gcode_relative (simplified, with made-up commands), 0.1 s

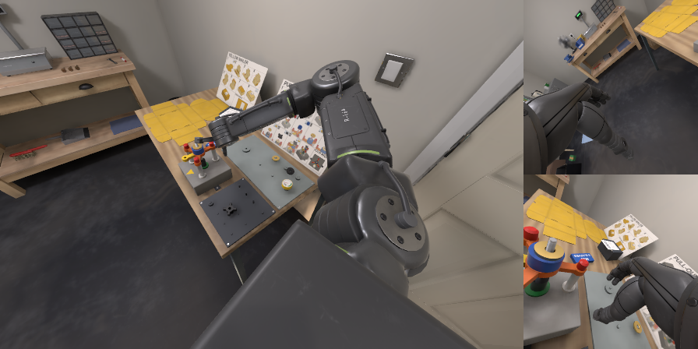R 564 -362 155, 20 -6 -98, 67 -72 18, 53, tips 13 5 105, 20 71 106, 5 71 105, -8 34 55, -18 33 50. L 501 201 341, 0 0 -100, -100 0 0, 81, tips 13 10 103, 18 -89 104, 3 -90 105, -11 -90 102, -24 -88 86. Base. Head -48 49. Camera 106 -59 593, 44 -49 -75, -74 -67 0

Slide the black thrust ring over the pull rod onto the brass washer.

T1 G91 G1 X-15.7 Y-14.7 Z-9.3 A0.8 B-1.0 C-2.7 S45.6
T1 M100 (thumb) -0.5 -5.9 -0.1
T1 M100 (index) 0.0 6.1 1.0
T1 M100 (middle) 0.0 5.2 1.0
T1 M100 (ring) 0.0 0.6 1.7
